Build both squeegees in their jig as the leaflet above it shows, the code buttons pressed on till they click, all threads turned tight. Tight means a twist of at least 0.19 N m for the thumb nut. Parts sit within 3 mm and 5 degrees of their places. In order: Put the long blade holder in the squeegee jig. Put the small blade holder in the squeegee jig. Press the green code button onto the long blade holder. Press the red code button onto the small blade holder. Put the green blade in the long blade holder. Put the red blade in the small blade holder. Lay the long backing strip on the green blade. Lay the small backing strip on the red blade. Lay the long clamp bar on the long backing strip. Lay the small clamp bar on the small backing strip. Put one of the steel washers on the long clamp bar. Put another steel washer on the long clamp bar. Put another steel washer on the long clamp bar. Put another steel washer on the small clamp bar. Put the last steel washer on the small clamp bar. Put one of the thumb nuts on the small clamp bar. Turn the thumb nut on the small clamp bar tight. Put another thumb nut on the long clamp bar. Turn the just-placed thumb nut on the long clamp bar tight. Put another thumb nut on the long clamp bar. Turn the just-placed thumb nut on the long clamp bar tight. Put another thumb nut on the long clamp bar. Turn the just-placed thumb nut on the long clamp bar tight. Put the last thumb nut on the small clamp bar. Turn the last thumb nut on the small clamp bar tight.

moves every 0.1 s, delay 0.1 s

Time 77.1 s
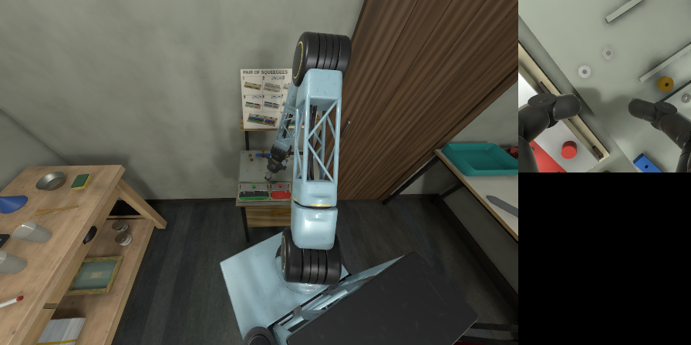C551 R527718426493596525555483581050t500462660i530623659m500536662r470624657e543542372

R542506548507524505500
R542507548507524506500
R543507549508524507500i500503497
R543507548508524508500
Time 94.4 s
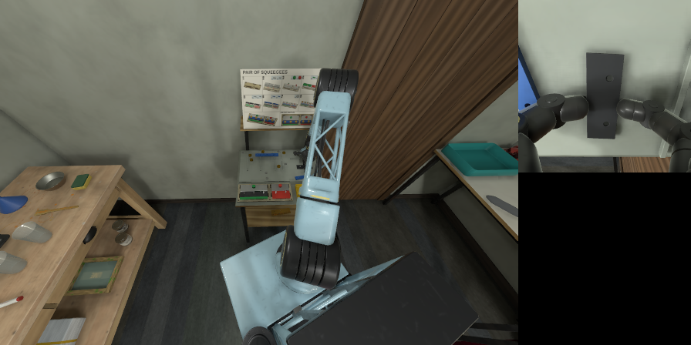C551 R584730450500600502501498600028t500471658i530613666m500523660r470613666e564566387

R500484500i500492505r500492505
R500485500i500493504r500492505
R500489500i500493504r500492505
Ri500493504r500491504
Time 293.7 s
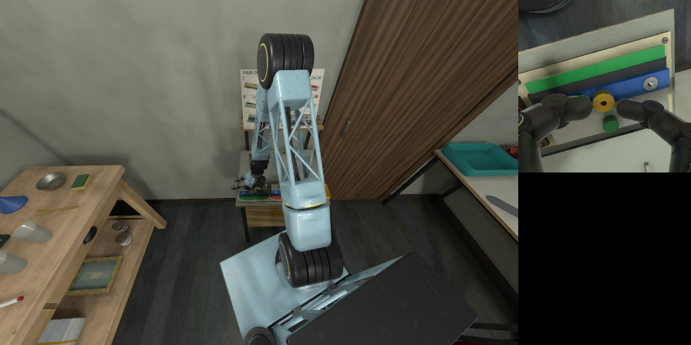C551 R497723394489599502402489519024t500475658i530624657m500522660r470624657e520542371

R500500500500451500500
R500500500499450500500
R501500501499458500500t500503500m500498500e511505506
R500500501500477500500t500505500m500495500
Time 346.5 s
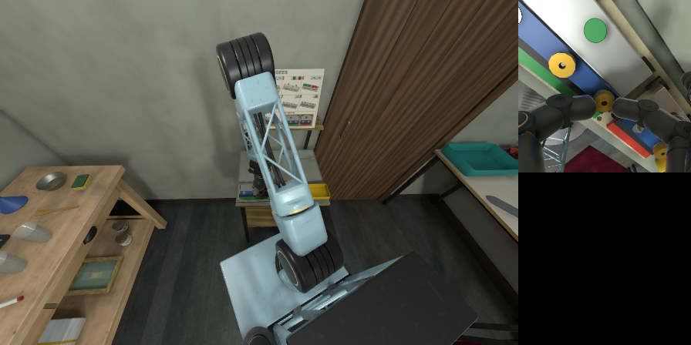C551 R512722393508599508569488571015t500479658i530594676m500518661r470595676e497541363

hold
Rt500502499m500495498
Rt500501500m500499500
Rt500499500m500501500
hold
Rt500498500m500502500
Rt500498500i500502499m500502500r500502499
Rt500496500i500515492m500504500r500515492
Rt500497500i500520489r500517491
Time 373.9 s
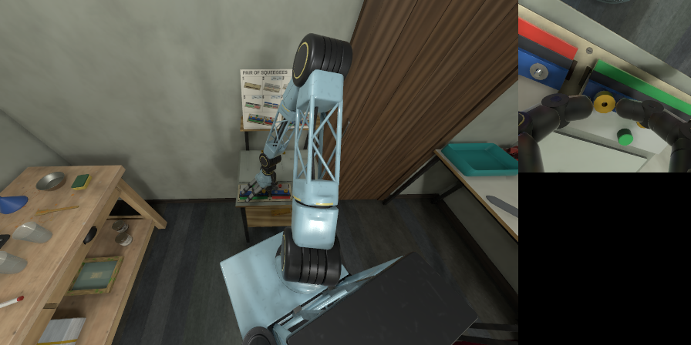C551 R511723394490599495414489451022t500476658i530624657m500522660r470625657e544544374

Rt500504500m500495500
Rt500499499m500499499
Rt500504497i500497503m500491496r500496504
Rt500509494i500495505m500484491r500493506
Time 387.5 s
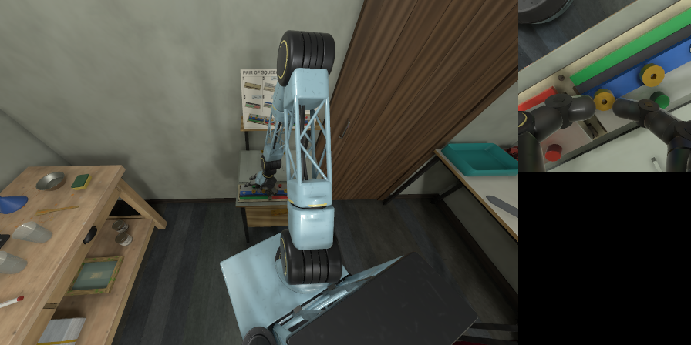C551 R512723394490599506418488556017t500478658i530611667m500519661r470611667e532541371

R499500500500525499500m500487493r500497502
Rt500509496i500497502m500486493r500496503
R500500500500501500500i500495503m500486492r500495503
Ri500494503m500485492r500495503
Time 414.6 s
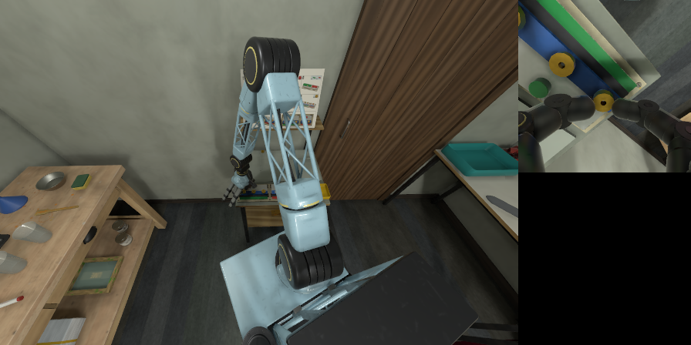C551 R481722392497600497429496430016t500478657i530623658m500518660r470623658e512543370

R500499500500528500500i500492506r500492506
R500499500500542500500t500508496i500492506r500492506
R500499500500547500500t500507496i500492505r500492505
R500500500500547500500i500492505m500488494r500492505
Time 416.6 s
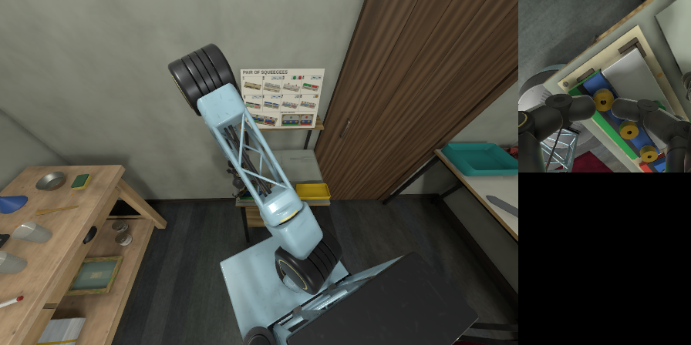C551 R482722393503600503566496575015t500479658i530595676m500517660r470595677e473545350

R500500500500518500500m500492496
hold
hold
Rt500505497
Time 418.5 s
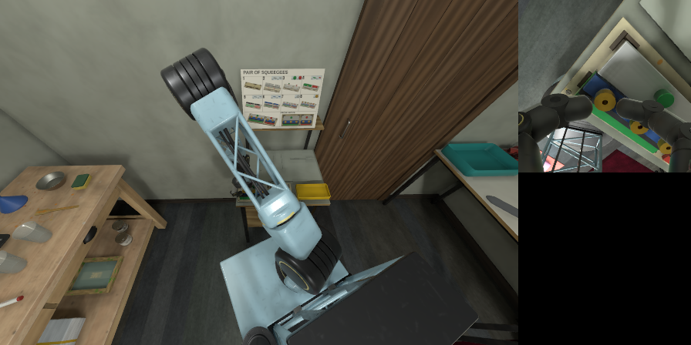C551 R482722393502600501572498570024t500475658i530624657m500523660r470624658e473545350

R499499500500453501500
R500499501499453500500
R500500501500453500500
R499500500500453500500
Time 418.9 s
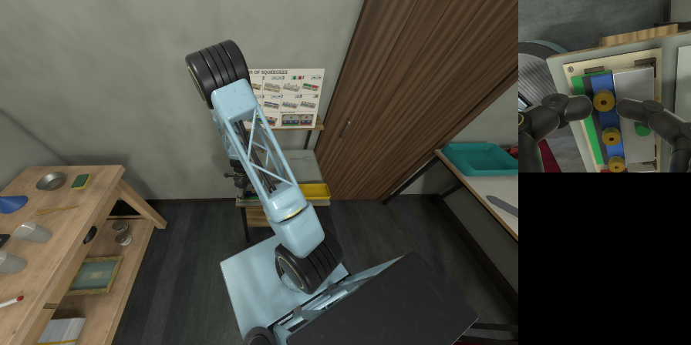C551 R482722393500600500512500599024t500475658i530625657m500523660r470624657e483543356

R499500500500453500500
R500500500499453500500
R500500500499454501500
R500499500500454501500
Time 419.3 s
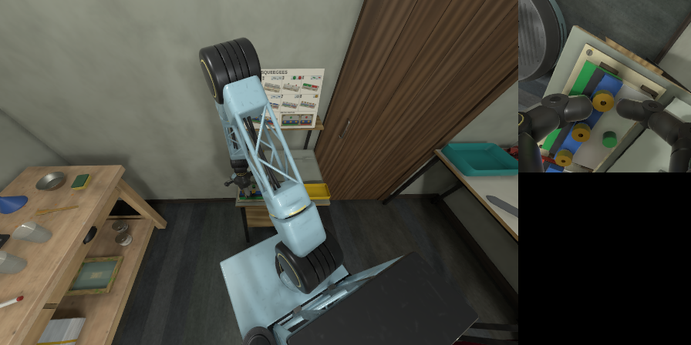C551 R481722393500600501453500588024t500475658i530625657m500523660r470624657e489543360

R500499500500454500500
R499500499500453500500
R499501499500453500500
R501500499500454500500
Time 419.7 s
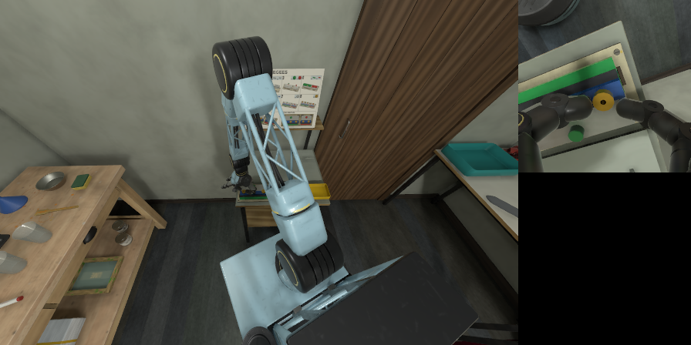C551 R481722393500600500405500531024t500475658i530625657m500523660r470624657e496542363

R500500499500454500500e512500507
R500500500499454500500
R501500500499454500500
R501500500500457501500t500502500m500498500e513501506
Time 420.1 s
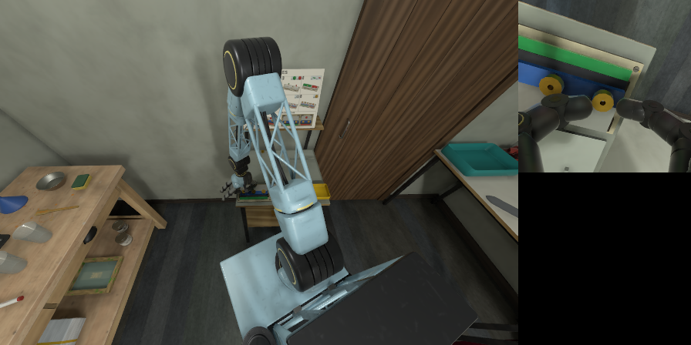C551 R481722393500600500406500465024t500475658i530625657m500523660r470624657e502542366

R500500499500472501500t500505500m500495500
R500500499500489500500t500505500m500495500
Rt500504500m500495500
Rt500499500m500499500
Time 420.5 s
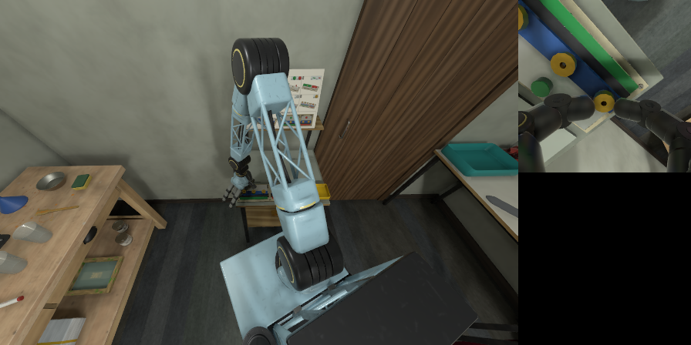C551 R481722392500600500429500429017t500478658i530625657m500519660r470624657e505543367

Rt500502498i500498501m500494497r500498502
Rt500505496i500495505m500490494r500493506
Rt500507496i500493506m500488493
R500500500500504500500i500492506r500492506
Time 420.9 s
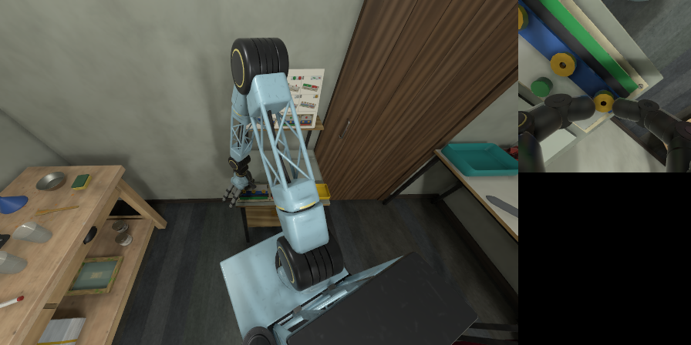C551 R481722392500600500429500430017t500478658i530622659m500518660r470622659e505543367

R500499501500520500500t500508496i500492506m500487493r500492506
R500498501500538500500i500492506r500492506
R500499501500548500500i500492505r500492505
R500499501500550500500i500492505r500492505
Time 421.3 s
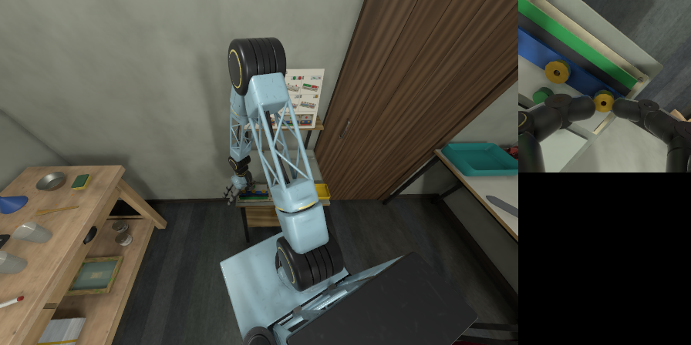C551 R481722392500600500413500451016t500478658i530613666m500518660r470612667e503543366

R500499501500550500500i500492505m500488494r500492505
R500499501500550500500t500507497i500492505r500492505
R500499501500550500500i500492504m500489494r500492504
R501499501500550499500i500495502r500495502
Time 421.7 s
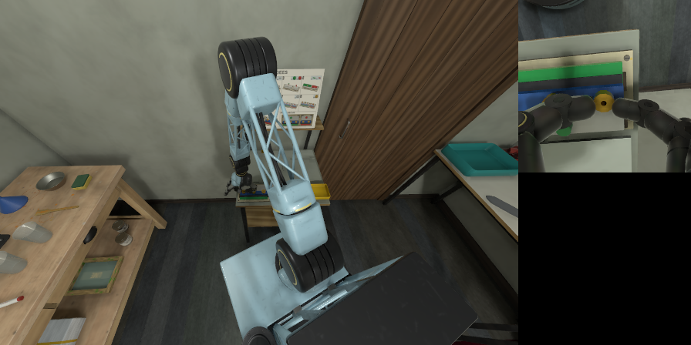C551 R481722393500600500401500513016t500478658i530605672m500518661r470604672e497542364

R501499501500549499500t500506497i500497501r500497501
R501499500501549500500i500496501m500490495r500496501
R501499500501549500500
R501499500500550500500m500491495r500498501
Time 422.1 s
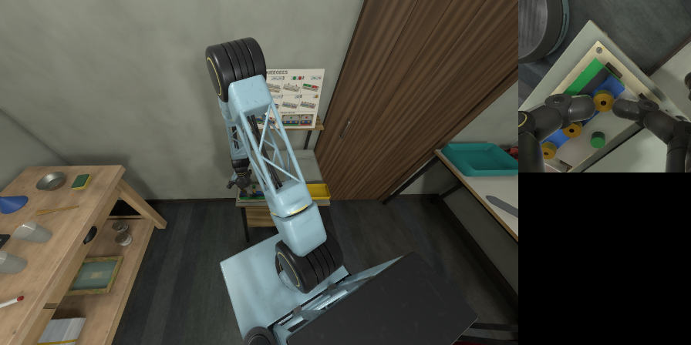C551 R481722393500600500441500581016t500478658i530597675m500518661r470597675e491542360

R501499500500550500500e479502488
R501499500500549500500t500505497
R500499499500549499500
R500499499500546499500m500492496
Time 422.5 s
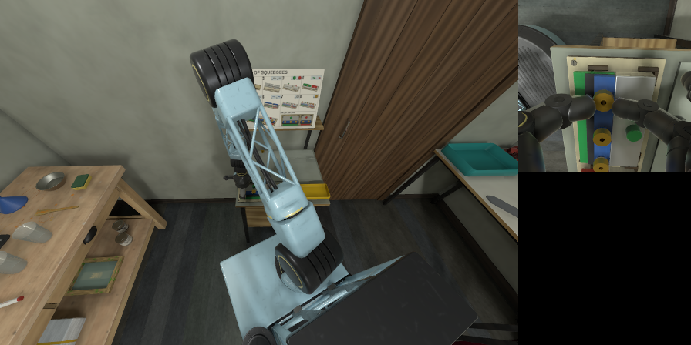C551 R482722393500600500509500600016t500478658i530594676m500518661r470595676e483543356

R500499499500529500500
R501499499500511500500
hold
R500500500
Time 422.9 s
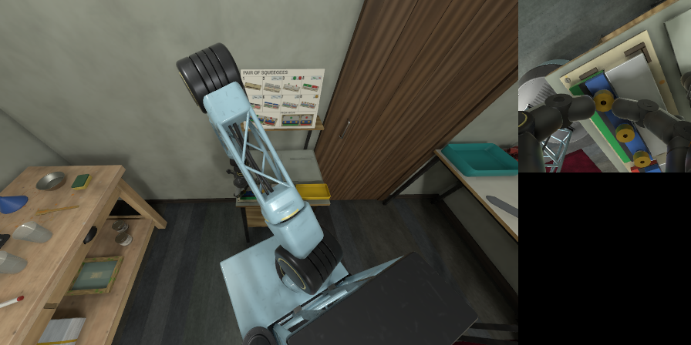C551 R482722393500600500551500586016t500478658i530594676m500518661r470595676e478544353

Rt500504498m500493497
Rt500501499m500498499
Rt500499500m500501500
hold
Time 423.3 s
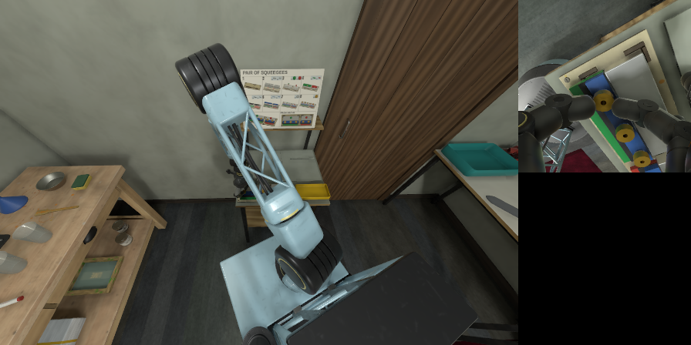C551 R482722393500600500551500586016t500478658i530594676m500518661r470595676e477545353

Rt500498500m500502500
Rt500497500i500510495m500504500r500510495
Ri500516491m500504500r500517491
Ri500521488r500517490
Ri500516490r500516489
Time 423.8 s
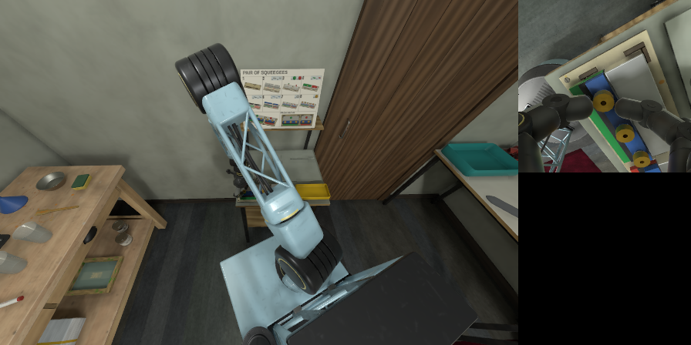C551 R482722393500600500550500586022t500476658i530602672m500521661r470603672e477545353

Ri500511493r500514489
R500500500500497500500i500509493r500511492
R500500500500480500500i500507494m500500499r500507495
R500501500500462500500
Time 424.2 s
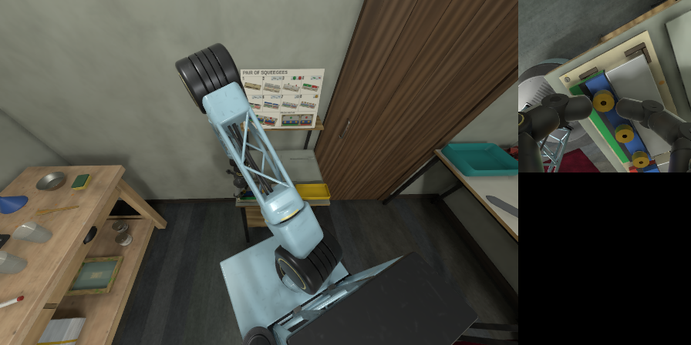C551 R482722393500600500547500588024t500475658i530621660m500522661r470623658e478545353

R501500500500452500500
R500500500500450501500
R499499500500450501500
R500500501500450500500r500500499
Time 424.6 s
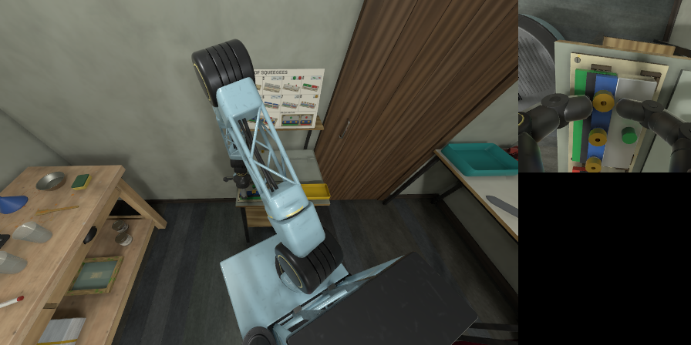C551 R482722393500600500481500598024t500475658i530624657m500522660r470624657e485543357

R500500501500451500500
R499500500499451500500r500501499
R500499500499451500500
R500500499500451500500
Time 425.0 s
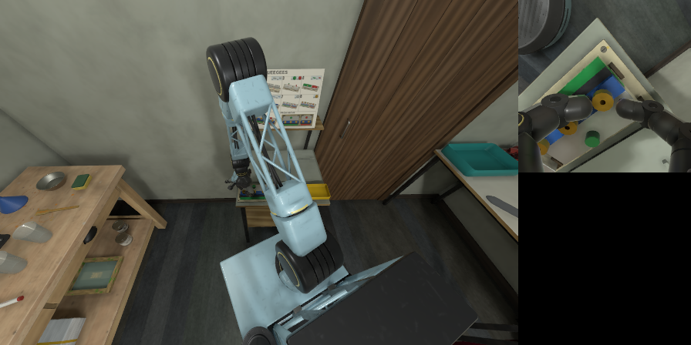C551 R481722393500600500421500561024t500475658i530624657m500522660r470625656e492543361

R500500499500451501500
R500500499500451501500
R500500500500451500500
R499500499500451500500
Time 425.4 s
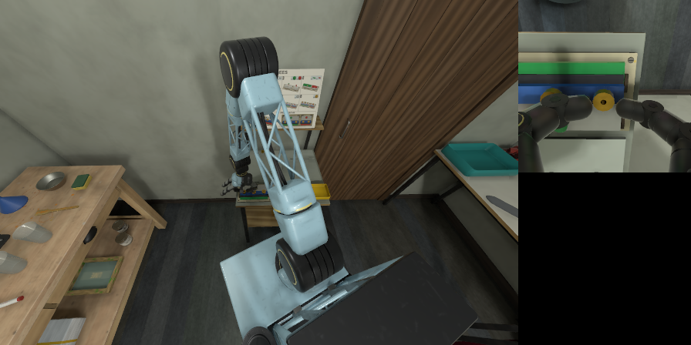C551 R481722393500600500400500503024t500475658i530624657m500522660r470625657e499542364

R499500499500451500500
R501500500499454500500t500502500m500499500
R501500500499470500500t500505500m500495500
Rt500505500e502500500
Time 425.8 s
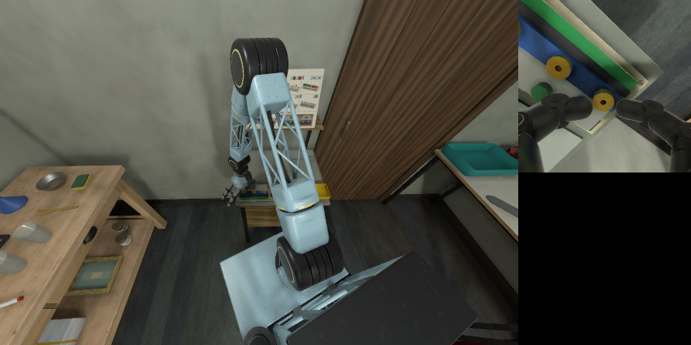C551 R481722392500600500422500437024t500475658i530624657m500522660r470625657e504543367

Rt500505500m500495500
Rt500500499m500500501
Rt500501498i500499501m500497498r500498502
Rt500504496i500496504m500492495r500493506
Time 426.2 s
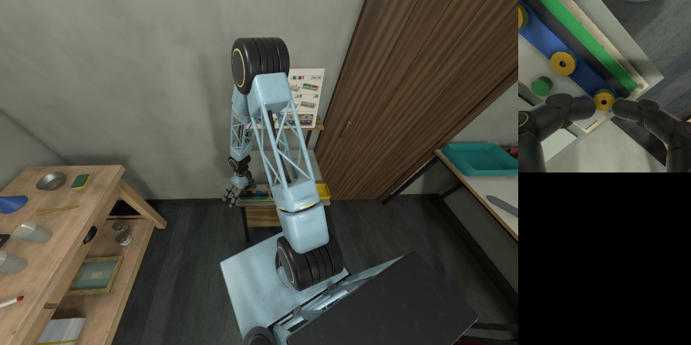C551 R481722392500600500429500430016t500479658i530624657m500518660r470625657e505543367

Rt500507496i500493506m500488493
R500499500500503500500i500492506r500493506
R500499500500520500500t500508497i500492506m500487494r500492506
R500498500501538500500i500492506r500492506
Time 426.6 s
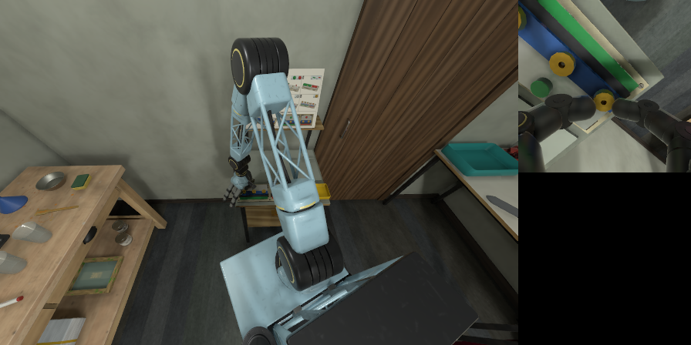C551 R481722392500600499426500433016t500479658i530617663m500518660r470618663e505543367

R500498500501548500500i500492505m500488494r500492506
R500499500500550500500t500507496i500492505r500492505
R500500501500550500500t500506496i500492505m500490494
R501499501500550500500t500506497i500492505m500491495r500497502
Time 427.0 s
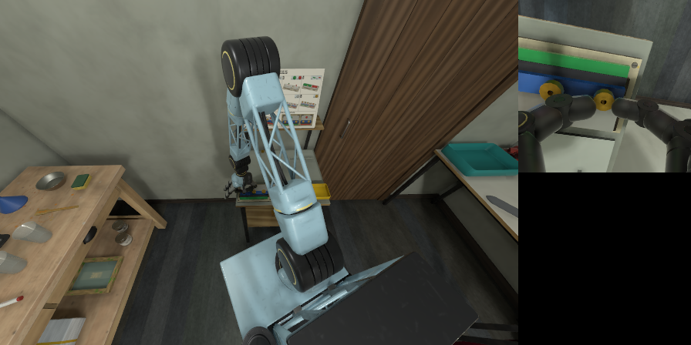C551 R481722393500600500400500494015t500479658i530607669m500518661r470607671e500542364

R501499500500550500500t500505497i500492505m500492495r500496502
R501499500500550500500i500492504m500492496
R501499500500549500500i500494503r500497501
R500499500500549500500m500493496r500497502
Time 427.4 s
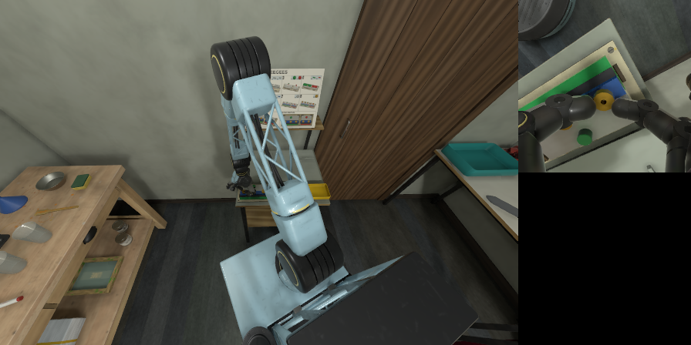C551 R481722393500600500422500562015t500479658i530598675m500518661r470602673e494542362

R501499500500550499500i500497501r500496502
R501499500500550499500t500504498
R500499499500549500500r500498500
R500499499500549500500r500498500
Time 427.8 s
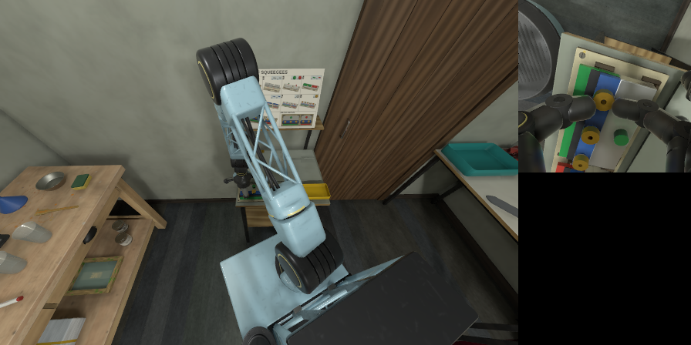C551 R482722393500600500473500596015t500479658i530594676m500518661r470599675e487543358

R501499499500549500500r500497501e477503488
R500499499500546499500
R500499500500530499500t500505497m500492496r500498501
hold
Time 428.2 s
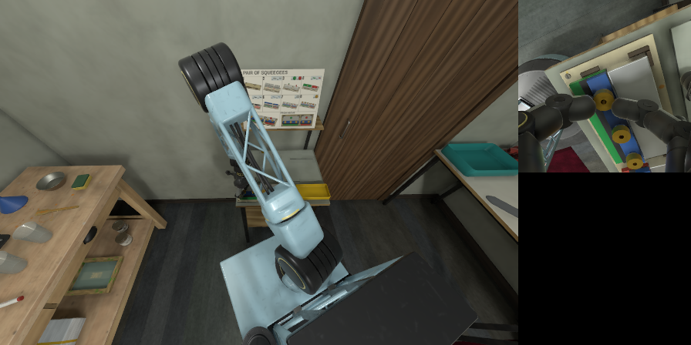C551 R482722393500600500542500591015t500479658i530594676m500518661r470596676e479544354

R501499500501501500500
hold
hold
hold
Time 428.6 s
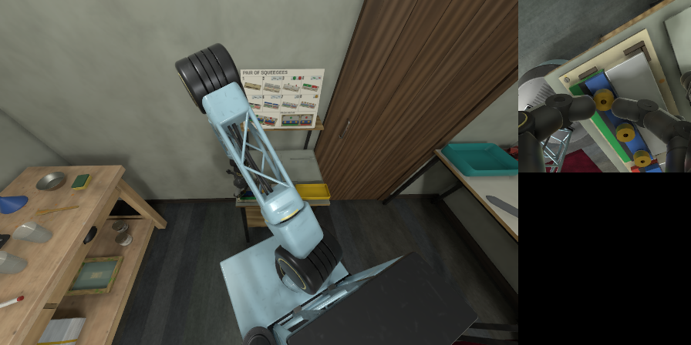C551 R482722393500600500551500586015t500479658i530594676m500517661r470595676e477545353

Rt500504498m500494497
Rt500501499m500498499
Rt500499500m500501500
hold
Rt500498500m500502500
R500500500t500497500i500509496m500504500r500508496
Rt500497500i500519489m500505500r500519490
Ri500520489r500520488
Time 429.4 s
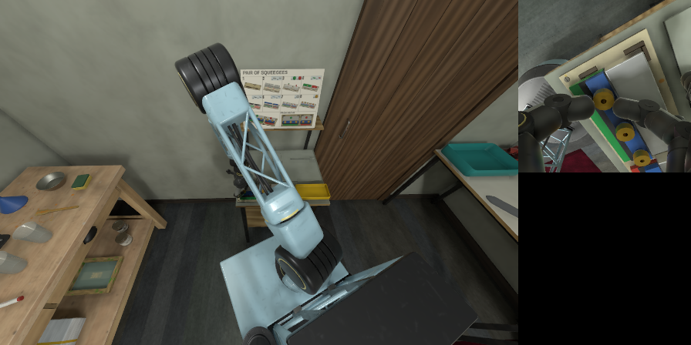C551 R482722393500600500551500586019t500477658i530596676m500519661r470596675e477544353

Ri500519488r500516489
Ri500513491m500500499r500512491
R500500500500497500500i500508493r500509493
R500501500500480500500r500506495
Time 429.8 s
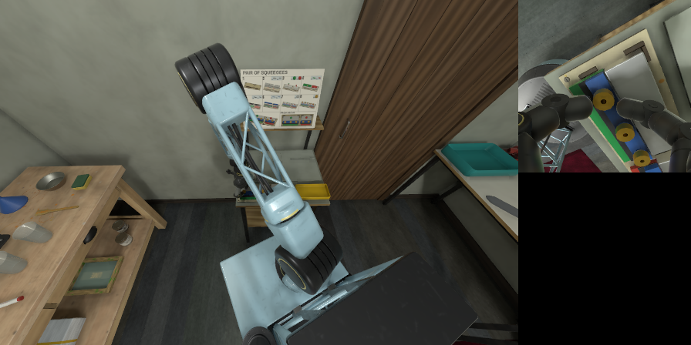C551 R482722393500600500551500586024t500475658i530620661m500523661r470618662e477544353

R500501501500462500500
R500501501499452500500
R499500501499450501500i500501499
R499500500500450501500
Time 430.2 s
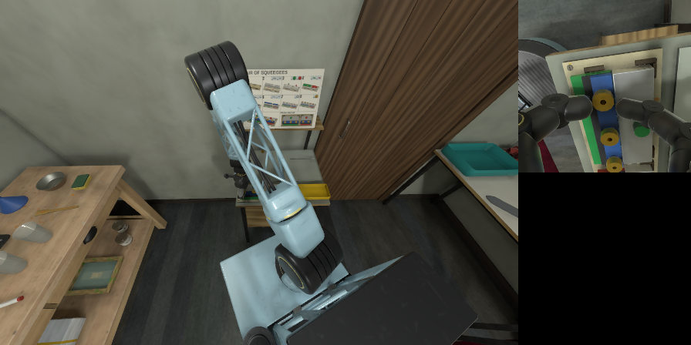C551 R482723393500600500508500600024t500475658i530624657m500522660r470624657e482544356

R500499500500450501500
R500499500500450500500
R499499500500451500500
R499500500500451500500
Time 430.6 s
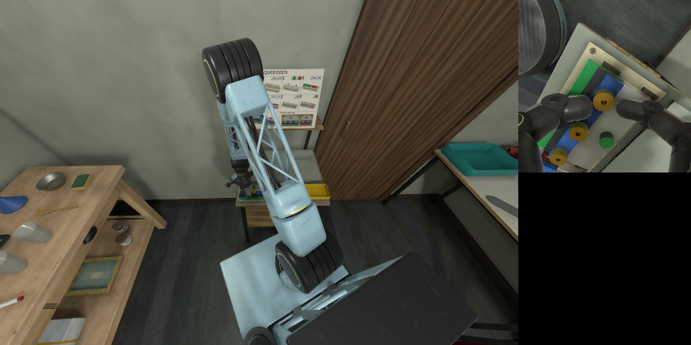C551 R482722393500600500440500580024t500475658i530625657m500522660r470624657e490543360

R500500500500451500500
R500500500500451500500
R500500499500451500500
R500500499499451500500
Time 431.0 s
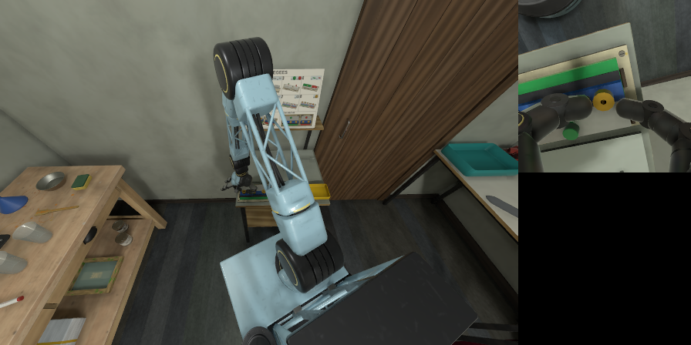C551 R481722393500600500402500520024t500475658i530625657m500522660r470624657e496542363

R500500499499451500500
R500500499500451501500
R500500499500454501500t500502500m500498500
R501500500500470500500t500505500m500495500
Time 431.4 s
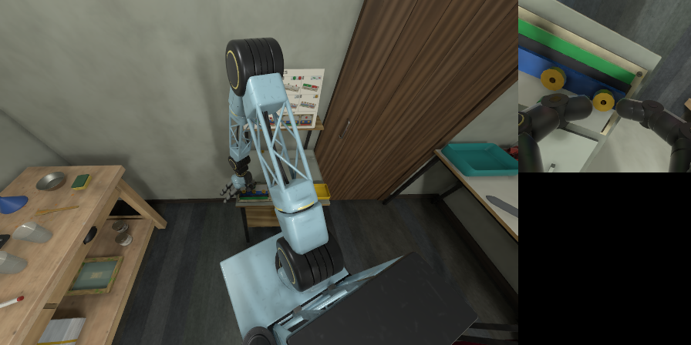C551 R481722392500600500413500451024t500475658i530625657m500522660r470624657e503543366

Rt500505500
Rt500504500m500495500
Rt500500499m500499500
Rt500502498i500498502m500495497r500498502
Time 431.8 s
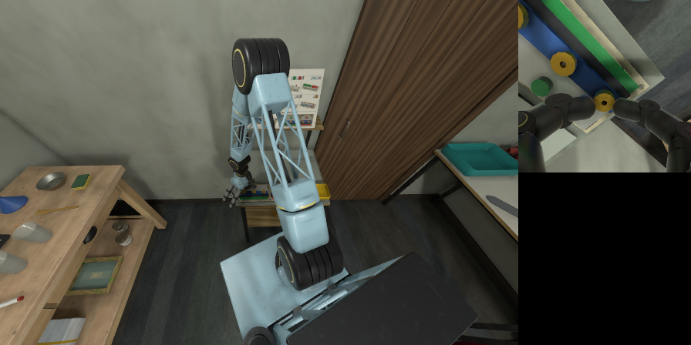C551 R481722393500600500429500429017t500478658i530625657m500519660r470624657e505543368

Rt500505496i500493506m500490494r500493506
Rt500507496i500493506m500487493
R500499500500503500500i500492506r500492506
R500499500500519500500t500508496i500492506m500486493r500492506
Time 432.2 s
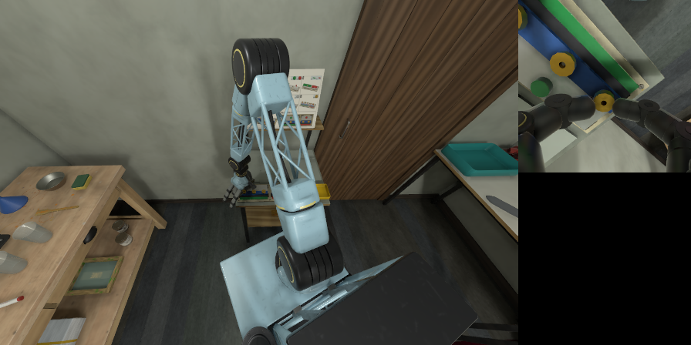C551 R481723392500600500429500430017t500478658i530620661m500518660r470619662e505543368

R500499500500537500500i500492506r500492506
R500499500500547500500i500492505r500492505e484498491
R500499501500549500500i500492505m500487493r500492505
R500499501500549500500t500507496i500492505r500492505
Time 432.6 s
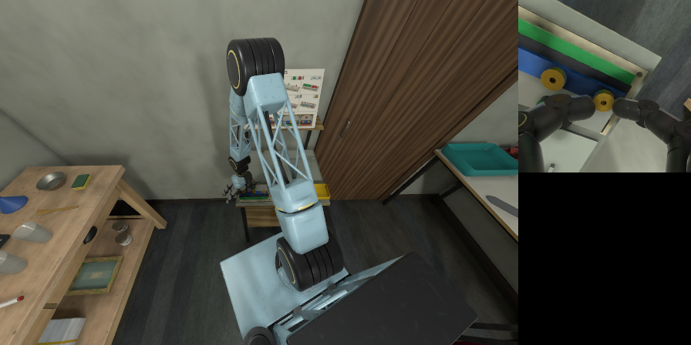C551 R481722393500600500406500466017t500478658i530610668m500518660r470610669e501543366

R500499501500548500500i500492505m500488494r500492505
R501499500500548500500i500492504m500489494
R501499500500548500500r500497501
R501499500500548500500t500506497i500496502r500499500
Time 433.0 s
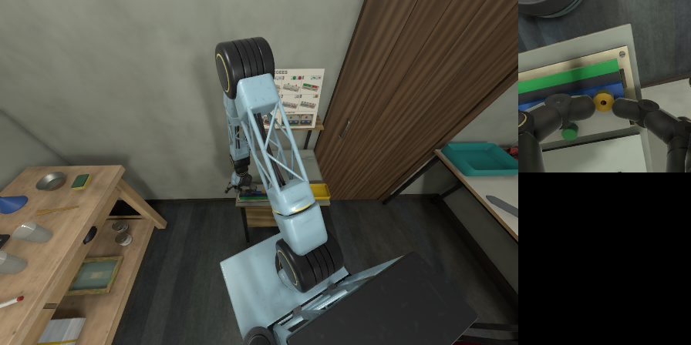C551 R481722393500600500407500535017t500478658i530601674m500518661r470601674e496542363

R501499500500548499500i500496502r500499500
R501499500500548499500i500497501m500490495r500497501
R500499500500548500500r500496502
R501499500500548500500r500496501
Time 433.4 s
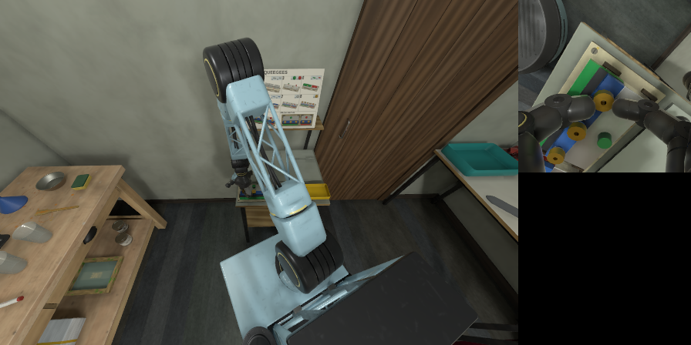C551 R482722393500600500451500587016t500478658i530595676m500518660r470598675e490543360

R501499500500548500500e479502488
R500499499500547499500
R500499499500544499500
R501499500501528500500
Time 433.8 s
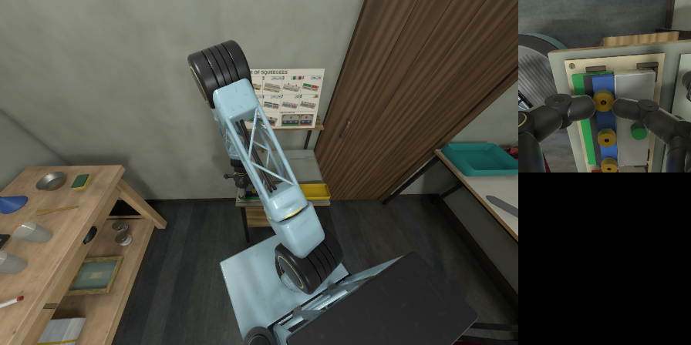C551 R482722393500600500519501598016t500478658i530595676m500518661r470594676e482544356

R501499500501511500500
R501499500
Rm500491495
Rt500504498m500493496
